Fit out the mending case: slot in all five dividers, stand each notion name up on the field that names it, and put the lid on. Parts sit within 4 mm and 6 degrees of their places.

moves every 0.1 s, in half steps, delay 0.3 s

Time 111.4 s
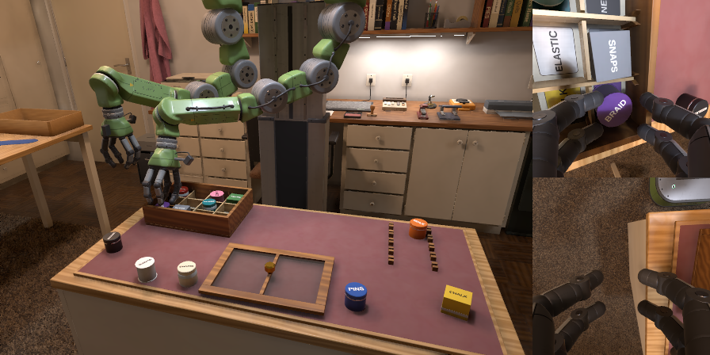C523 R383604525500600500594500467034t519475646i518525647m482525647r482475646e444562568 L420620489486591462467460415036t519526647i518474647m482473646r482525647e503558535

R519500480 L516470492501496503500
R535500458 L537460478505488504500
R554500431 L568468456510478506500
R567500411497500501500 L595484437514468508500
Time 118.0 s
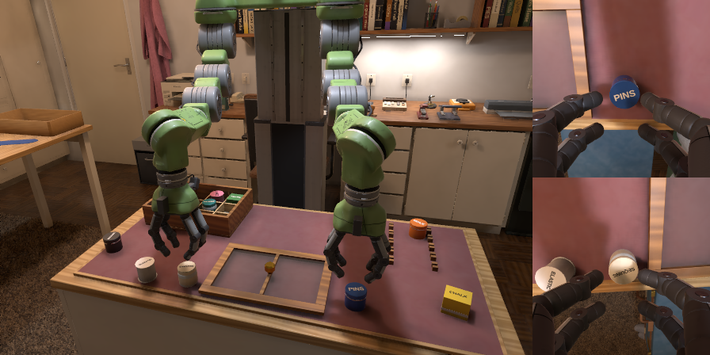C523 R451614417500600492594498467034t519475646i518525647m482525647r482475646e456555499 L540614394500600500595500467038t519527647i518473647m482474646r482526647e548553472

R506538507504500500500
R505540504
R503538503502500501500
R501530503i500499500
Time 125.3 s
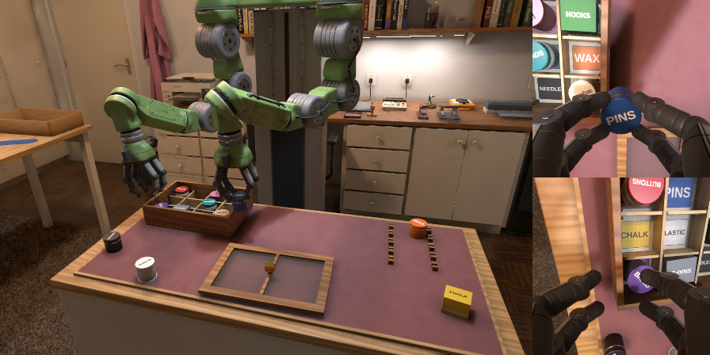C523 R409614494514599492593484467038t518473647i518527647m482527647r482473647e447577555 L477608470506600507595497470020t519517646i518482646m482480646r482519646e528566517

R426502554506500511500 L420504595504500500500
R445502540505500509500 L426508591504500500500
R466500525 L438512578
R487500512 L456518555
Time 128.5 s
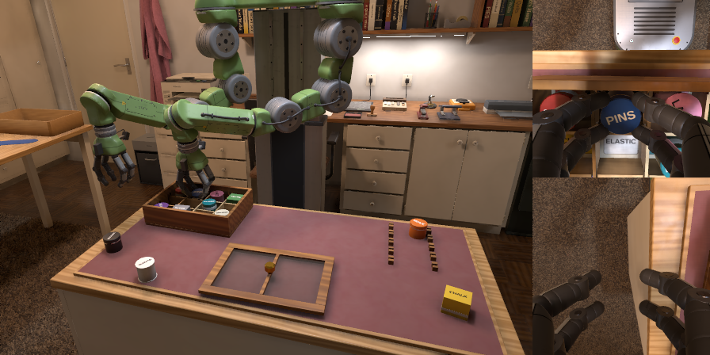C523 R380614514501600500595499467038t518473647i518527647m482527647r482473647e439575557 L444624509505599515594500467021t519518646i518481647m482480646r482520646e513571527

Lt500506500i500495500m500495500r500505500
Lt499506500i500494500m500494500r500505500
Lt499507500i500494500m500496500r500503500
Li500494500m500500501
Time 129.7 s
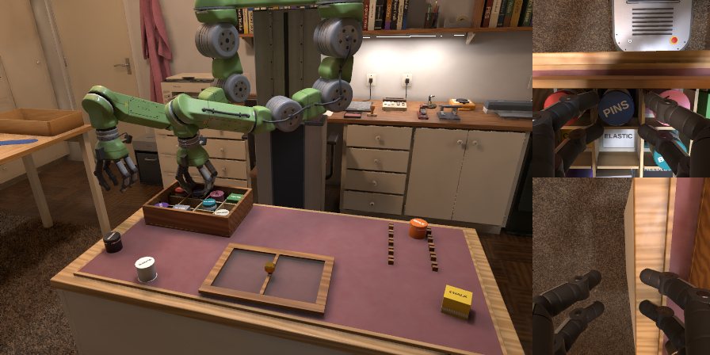C523 R386614502500600500595500467038t518473647i518527647m482527647r482473647e440574554 L445619508505599515594501465045t518531647i518470646m482474647r482526646e513570527

R561500389 L613498436498532504500
R559500388496500500500 L615502437498534504500
R559500388 L613502436498534504500e560492505
R559500388 L613504436497534503500
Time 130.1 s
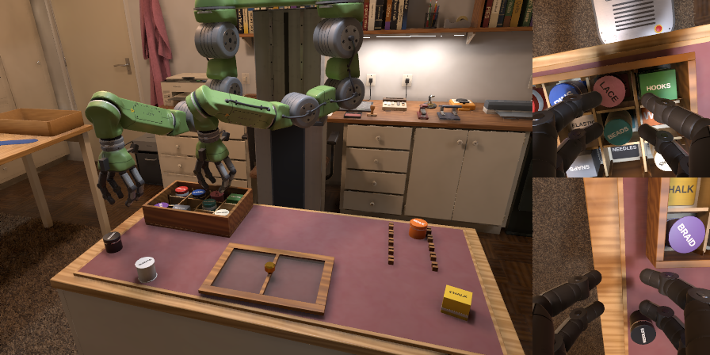C523 R398614478500600500595500467038t518473647i518527647m482527647r482473647e440574542 L464614498503599513586504449038t518527646i518473647m482473647r482526646e526568527

R561500389 L613504436497534501500
R561500389496500500500 L615502435497534501500
R558502390 L615502435497534503500
R554502395496500500500 L615502435497534503500
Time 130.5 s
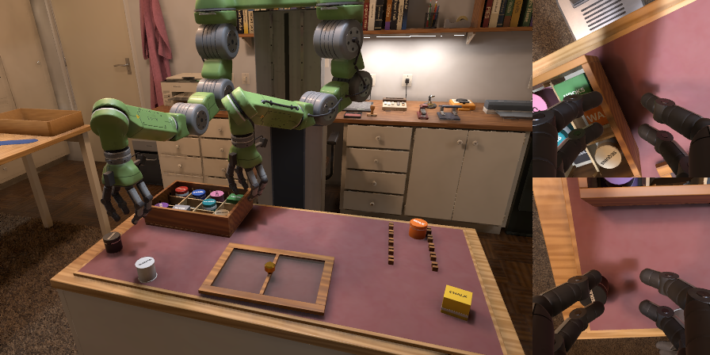C523 R411614454500600499595500467038t518473647i518527647m482527647r482473647e440571526 L487614484502599511571506429038t518527646i518473647m482473647r482526646e540567529

R549504406 L615504435497534501500
R538512429 L613504436497534501500
R524516452 L615502437497534501500
R512512477 L615502437496534500500
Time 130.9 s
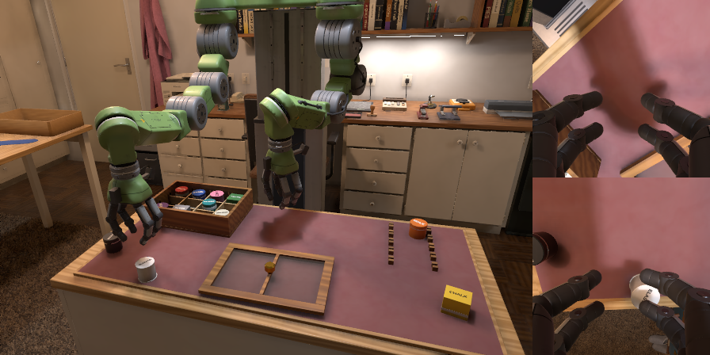C523 R423615431500600499595500468038t518473647i518527647m482527647r482473647e443563509 L511614470502600509551507414038t518527646i518473647m482473647r482526646e548567530

L614502439495534502500
L618502449495536502500
L623500464496536500500
L629500486496538500500
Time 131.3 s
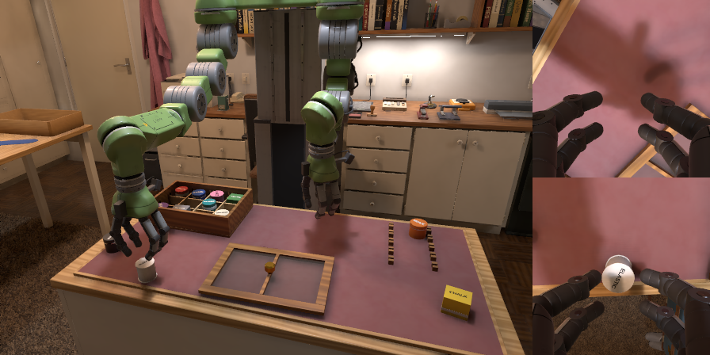C523 R428617422500600498595500467038t518473647i518527647m482527647r482473647e445554499 L535614456501600507528506404038t518527646i518473647m482473647r482526646e551566527

L631502506496540500500
L631502519496540500500
L626502524496540500500
L621504526496538500500
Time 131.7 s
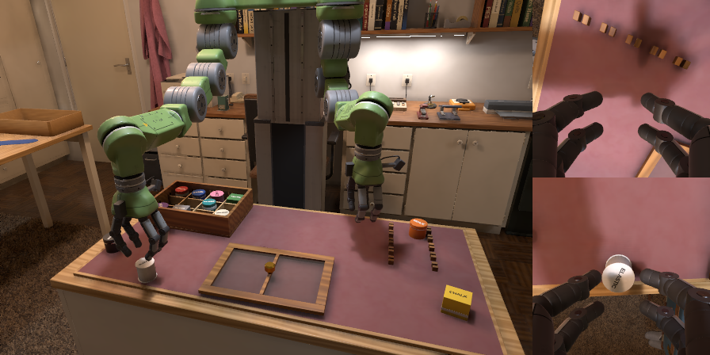C523 R428617422500600497595499467038t518473647i518527647m482527647r482473647e445554500 L561614450500600504502504400038t518527646i518473647m482473647r482526646e556565523

L609508523496532498500
L584514517498520499500
L557518513498510499500
L530512506499504497500
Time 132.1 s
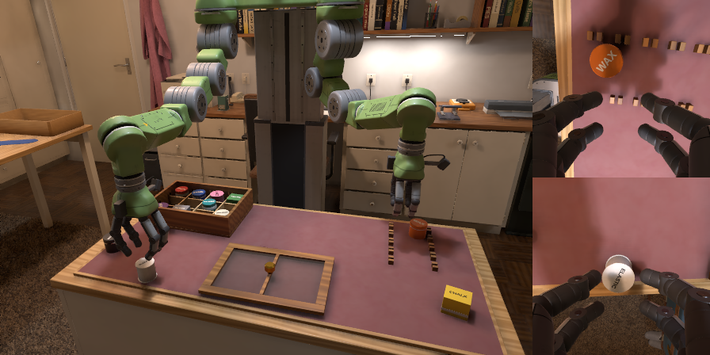C523 R428617422500600497595499467038t518473647i518527647m482527647r482473647e445554500 L587614454499600501474501403038t518527646i518473647m482473647r482526646e561566526

L509506504
hold
hold
hold
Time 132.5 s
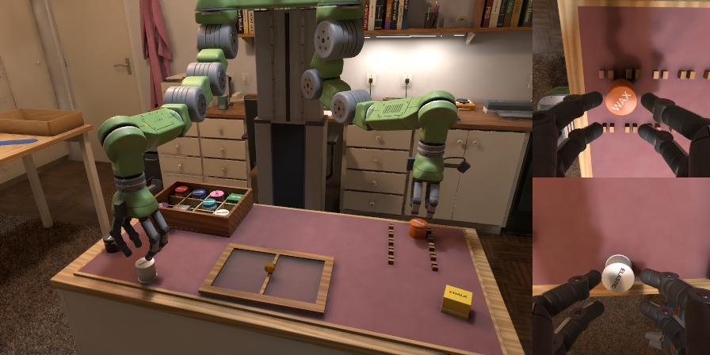C523 R428617422500600497595499467038t518473647i518527647m482527647r482473647e445554500 L597617456500600500468500405038t518527646i518473647m482473647r482526646e564566525

hold
R498502504 L498502504
hold
R496500505
R498500504
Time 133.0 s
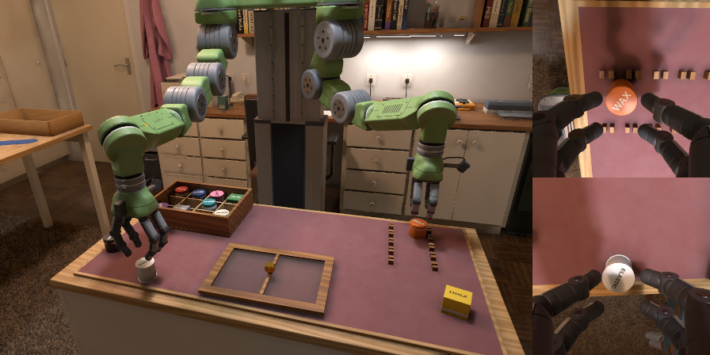C523 R428617422500600497595499467038t518473647i518527647m482527647r482473647e445554500 L597617456500600500468500405038t518527646i518473647m482473647r482526646e564566525

hold
hold
R498522504
R497542503
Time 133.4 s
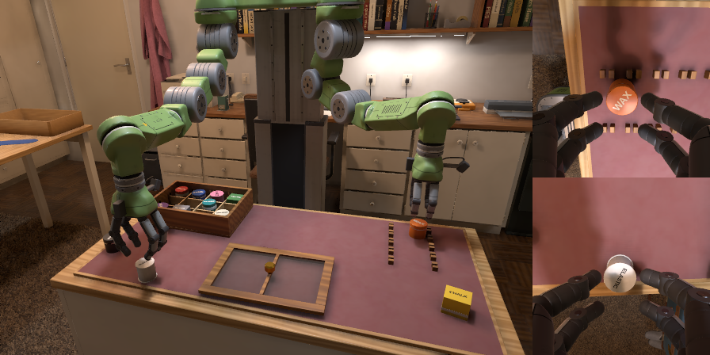C523 R427617422500600497595499467038t518473647i518527647m482527647r482473647e445555500 L597617456500600500468500405038t518527646i518473647m482473647r482526646e564566526

R497548503
R499540502t500503500i500496500m500497500r500503500
R499526502t500506500i500494500m500495500r500506500
R499512502m500495500
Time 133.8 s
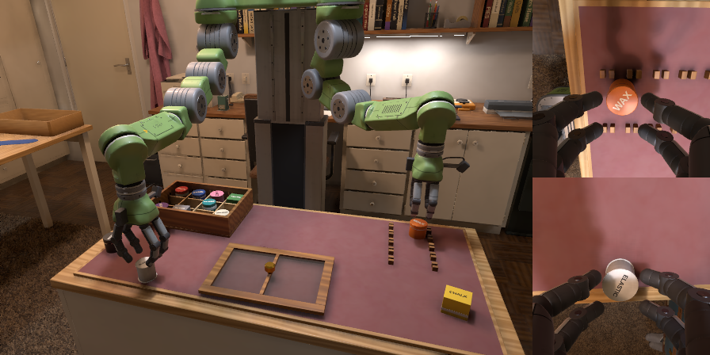C523 R427622423500600497595500467038t518473647i518527647m482527647r482473647e445555500 L597617456500600500468500405038t518527646i518473647m482473647r482526646e564566526

Rt500506500i500494500m500495500r500506500
Rt500506500i500494500m500495500r500506500
Rt500506500i500494500m500495500r500506500
Rt500502499i500497499m500498499r500502499
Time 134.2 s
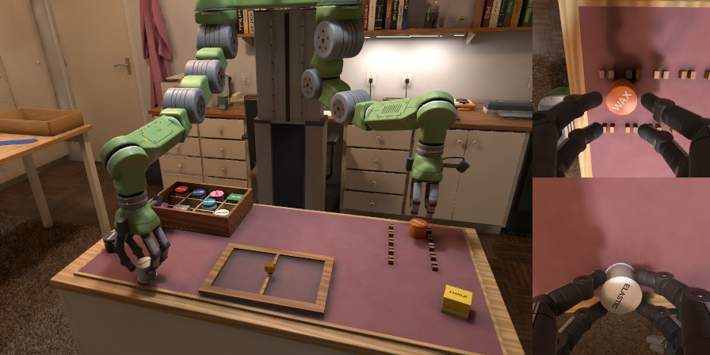C523 R427627423500600497595499467027t518479647i518521647m482522647r482478647e445555499 L597617456500600500468500405038t518527646i518473647m482473647r482526646e564566526

Rt500505498i500492497m500493498r500507498
Rt500508496i500487494m500488495r500511495
R500494504t500510496i500485494m500486495r500514495
R500484504r500514495
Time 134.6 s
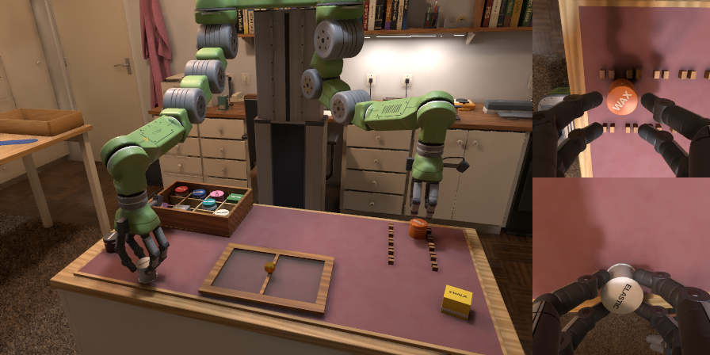C523 R427627423500600497595499467022t518481647i518520648m482520647r482481647e445555499 L597617456500600500468500405038t518527646i518473647m482473647r482526646e564566526

R500464506t500506498i500491497m500492498r500509497
R502446512
R505432535i500490497m500491497
R511428563t499507497i500488496m500489496r500511496
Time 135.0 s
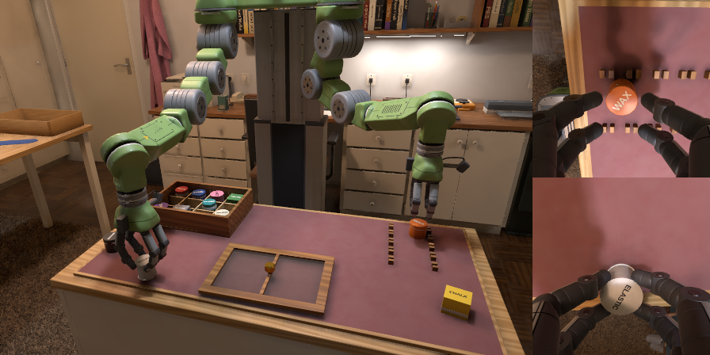C523 R427625423500600497595499468019t519483646i518518646m482518646r482483646e445556500 L597617456500600500468500405038t518527646i518473647m482473647r482526646e564566526

R516448593t499508497i500487496m500488496r500512496 L498500504
R518476613t500509497i500486495r500513495
R519494622t500509497m500488496
R519502622504500500500
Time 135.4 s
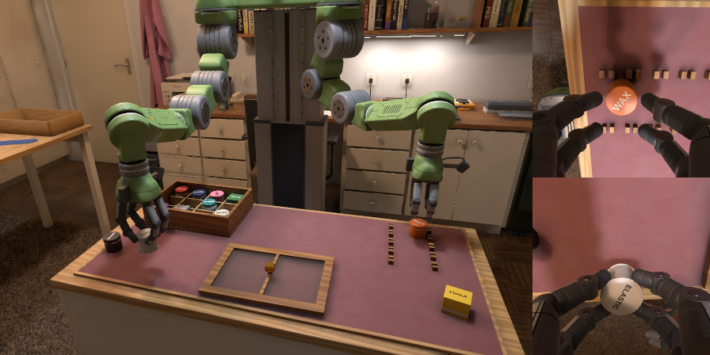C523 R428610431499600496595499468020t519483646i518518646m482518646r482483646e446562506 L597617456500600500468501405038t518527646i518473647m482473647r482526646e564566526

R520506620
R522506621
R522504621
R520504620
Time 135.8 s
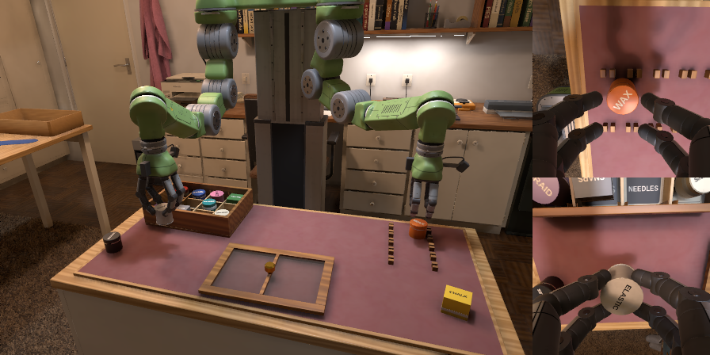C523 R433608457499600496595499467019t519483646i518518646m482518646r482483646e450573527 L597617457500600500468500405038t518527646i518473647m482473647r482526646e564566526

R519510612
R516516599
R512522576505500498500
R507524552
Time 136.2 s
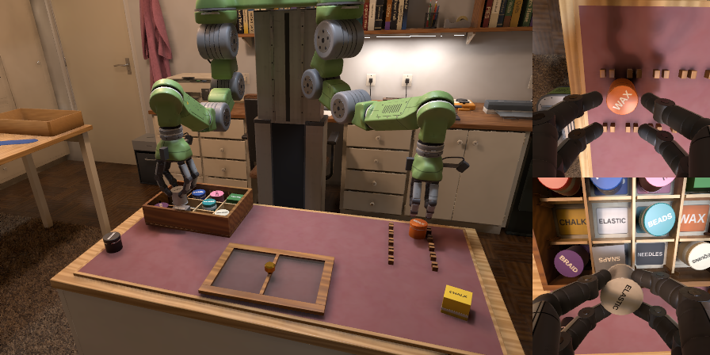C523 R437608482499600496595500467019t519483646i518518646m482518646r482483646e456576550 L597617457500600500468500405038t518527646i518473647m482473647r482526646e564566525

R504518528
Rt499506498i500490497m500492497r500508497
hold
hold
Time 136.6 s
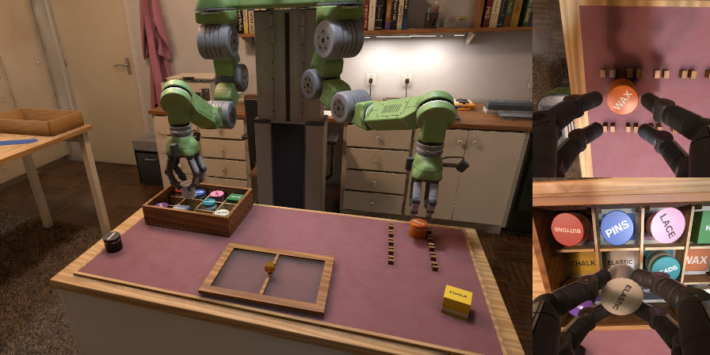C523 R440611496500600498595499467019t519483646i518518646m482518646r482483646e459579565 L597617457500600500468500405038t518527646i518473647m482473647r482526646e564566525

Rt500506498e504466512
hold
R499504502
Re504468512
R499504502
hold
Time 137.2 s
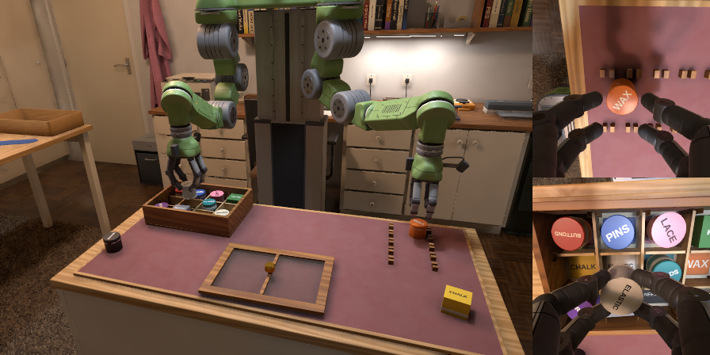C523 R440612496500600498595499467020t519483646i518518647m482518646r482482646e460579566 L597617457500600500468500405038t518527646i518473647m482473647r482526646e564566525

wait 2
R499522502502498501500 L500522500
R497540501504498500500e501508498 L500542500
R500550500 L500546500
R500548500e501512507 L500538500t500498500i500503500m500504500r500497500
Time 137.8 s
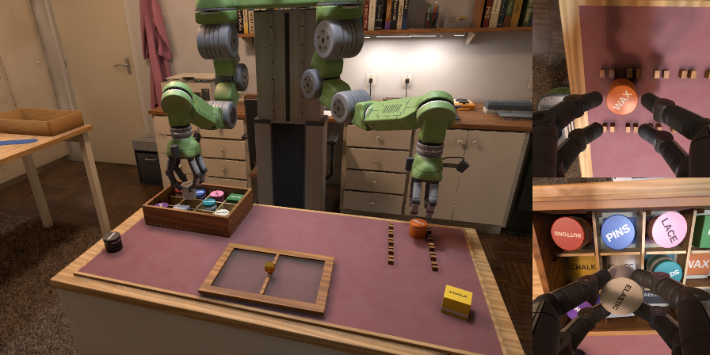C523 R440612496500600498595499467020t519483646i518518647m482518646r482482646e460579566 L597617457500600500468500405038t518527646i518473647m482473647r482526646e564566525

R499540502 L499526502t500495500i500505500m500506500r500495500
R498530504t500505498i500493497m500494498r500507498 L498514504i500505500
R499518502t500502499i500497499m500498499r500502499 Lt500495500i500505500m500506500r500495500
Rt500499500i500501500m500501500r500499500 L499502502t500496500i500505500m500506500r500495500
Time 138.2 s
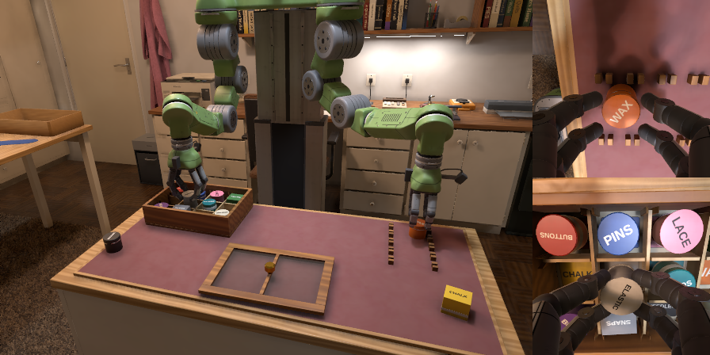C523 R440621496500600501595500468020t519483646i518518647m482518646r482482646e460583566 L597625456500600501468501405037t518526646i518474647m482474647r482526646e564570525

Rt500499500i500501500m500501500r500499500 Lt501500500i500505500m500506500r500495500
Rt500498500i500502500m500502500r500498500 Lt500499500i500502500m500503499r500499500
Rt500497500i500502500m500502500r500498500 Lt500495499i500507498m500508497r500494498
Rt500494500i500506500m500506500r500494500 Lt500491497i500511496m500512495r500489496
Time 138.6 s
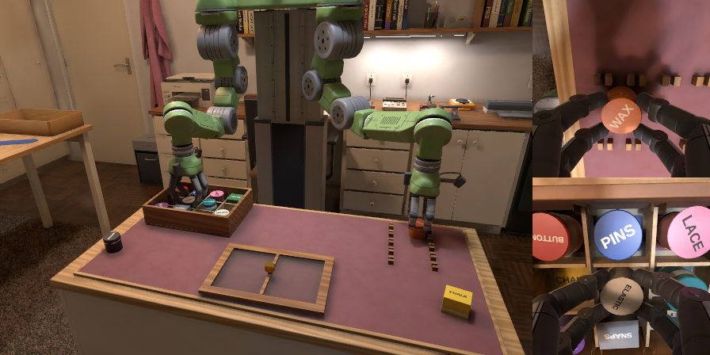C523 R439625496500600501595500468022t519482646i518519647m482519646r482481646e460584567 L597627456500600500468500405027t518521647i518479647m482480647r482521647e564571526

Lt500493497i500509496m500509496r500490496
Ri500503500m500503500 Lm500509497
Ri500501500
Li500509497m500510497
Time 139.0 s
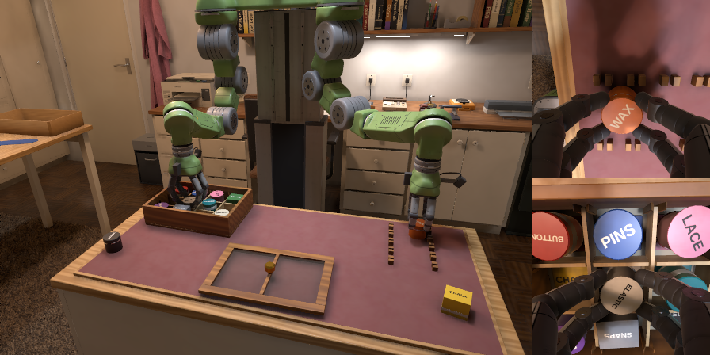C523 R439625496500600501595500468028t519478646i518522647m482522646r482479646e460584567 L597627456500600500468500405024t519520647i518481647m482482647r482520647e564571526

R500496504 L499494502t499494498r500491497
R499486502t500498500i500501500m500501500r500499500 L499484502r500490497
R493464495r500499500e496464490 L499460502i500510497e503504493
R483448484e497470490 L493438501t500493498m500511496e504500491
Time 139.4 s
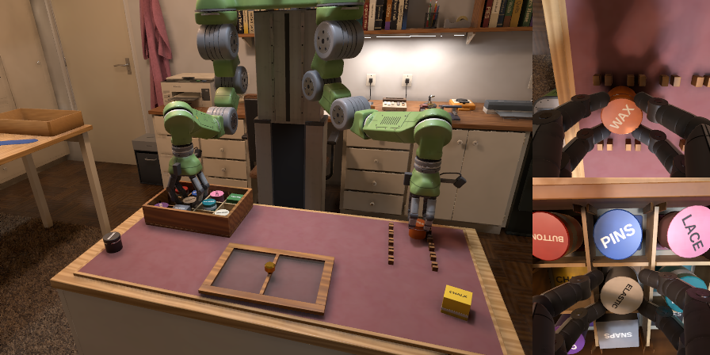C523 R439625496500600501595500468034t519475646i518525647m482525646r482475646e460584567 L597627456500600500468500405023t519520646i518481646m482482646r482519646e564571526

R455454458 L465424496i500511497m500512496r500489497e497488492
R426472428 L429426493t500492497i500512496m500513495r500488495e487486495
R408490413 L396452485e478496500
R403502409e446460404 L375484483501498498500r500487496
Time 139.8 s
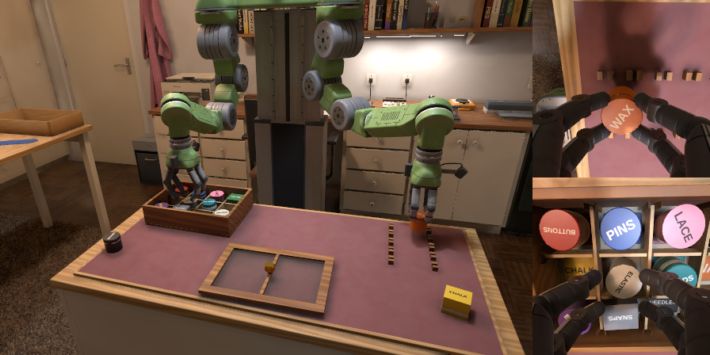C523 R438618495500600500595500468037t519473646i518526647m482526646r482474646e459580565 L596619456501600500468500405023t519520646i518481646m482482646r482519646e564571525

R402500406497502501500e444454406 L365498486501498498500r500488496
R404498407 L365500486498498499500
R410504413 L366504488498498499500
R418504421 L367500487498498499500
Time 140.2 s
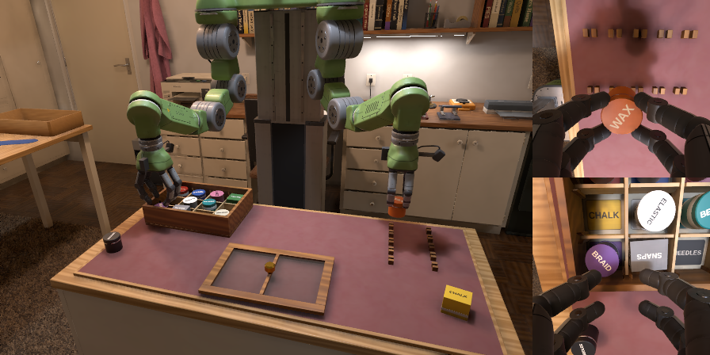C523 R421614477501600502595500468037t519473646i518526647m482526646r482474646e450573545 L577608454502600500468500405022t519519646i518481646m482482646r482519646e560571525

R436512439 L366504488500498500500e468488474
R457516458 L366502495500498500500e462482476
R480514481 L367502513498498499500e462482487
R495506496 L372500534498498499500
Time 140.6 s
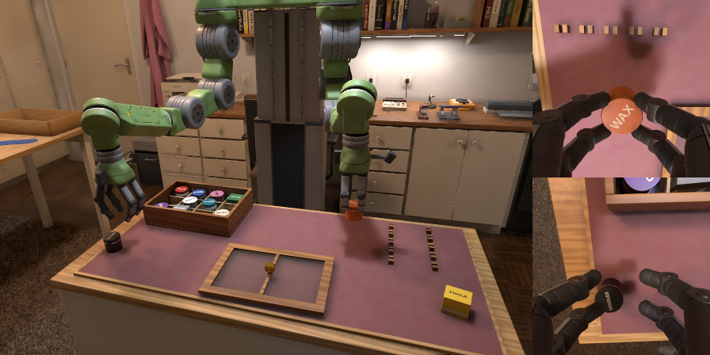C523 R402614459501600502595500467037t519473646i518526647m482526646r482474646e437565525 L548608450504600499470500405022t519519646i518481646m482482646r482519646e554573523

L378500556
L385502570497496501500
L389504576498496499500
L390504578
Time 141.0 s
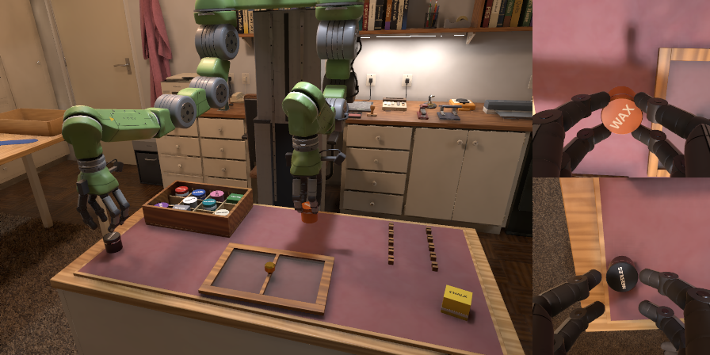C523 R396617453500600501595500467037t519473646i518526647m482526646r482474646e433563520 L520608452506600499471500404022t519519646i518481646m482482646r482519646e546570521

Re499498497 L388502577500498500500e464482509
L391502576e456478506
R502500501 L396502574500498500500e451482504
L407504568500498500500e450486501
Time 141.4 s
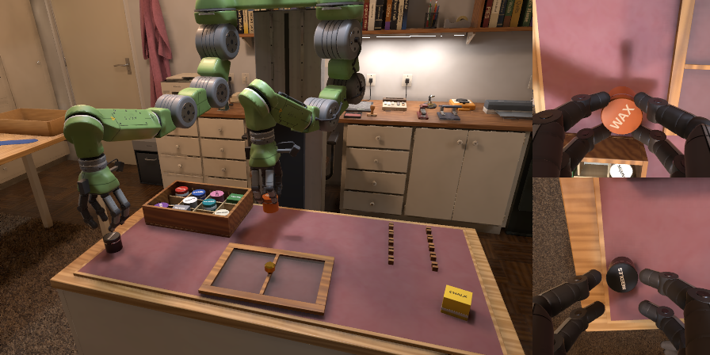C523 R396617453500600500595500467037t519473646i518526647m482526646r482474646e433564520 L496608467507600497473499404022t519519646i518481646m482482646r482519646e540571524

L432514550e462490502
L459522531e478496502
L486520514e489500500
L498508506e494498498
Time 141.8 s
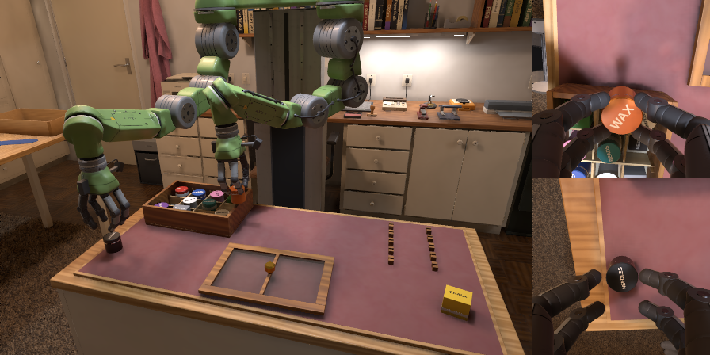C523 R396617453500600500595500467037t519473646i518526647m482526646r482474646e433564520 L477608481509600497474499403022t519519646i518481646m482482646r482519646e531568526

Le496496498
Lt499492498i501512496m501512496r501487496
L502500501500500500500
hold
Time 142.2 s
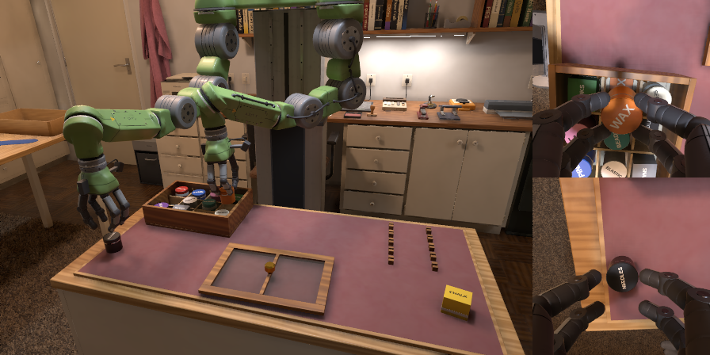C523 R396617453500600500595500467037t519473646i518526647m482526646r482474646e433564520 L469611486509600497474500403022t519519646i518481646m482482646r482519646e528568526

R502500501
Li501512496m501512496r501488496
Li501512496m501512496r501488496
R504500502 Li501512496m501512496r501488496
